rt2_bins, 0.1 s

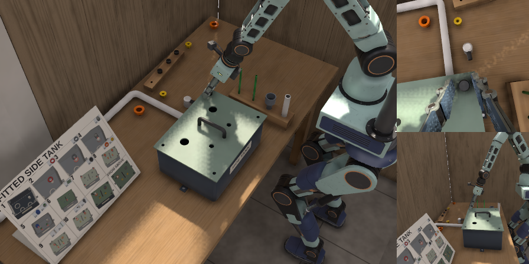R 501 161 173, 39 4 -92, 10 -99 0, 35. Base. Camera -113 1114 1324, 36 -52 -78, -82 -57 -1

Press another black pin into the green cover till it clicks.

0 128 128 128 128 128 128 191 128 128 128
